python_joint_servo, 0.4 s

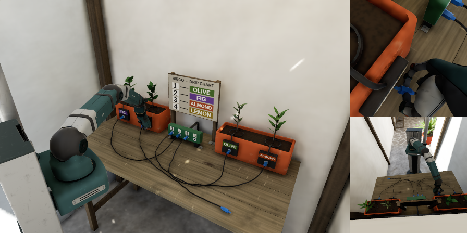R joints -37 77 47 42 118, 634 462 53, 5 70 -71, 25 -70 -67, 3, tips 16 33 107, 26 56 108, 6 46 62. Torso joints 739. Base. Camera -103 -739 847, 58 67 -46, 75 -66 -1
arm.servo_j([-0.647, 1.341, 0.828, 0.736, 2.062])
arm.gripper.move(0.003)
arm.move_thumb(0.016, 0.033, 0.107)
arm.move_index(0.026, 0.056, 0.108)
arm.move_middle(0.006, 0.046, 0.062)
torso.move(0.739)
base.move(0.000, 0.000, 0.000)

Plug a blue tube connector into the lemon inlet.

arm.servo_j([-0.644, 1.364, 0.779, 0.761, 2.060])
arm.gripper.move(0.001)
arm.move_thumb(0.019, 0.044, 0.101)
arm.move_index(0.021, 0.046, 0.101)
arm.move_middle(0.007, 0.046, 0.062)
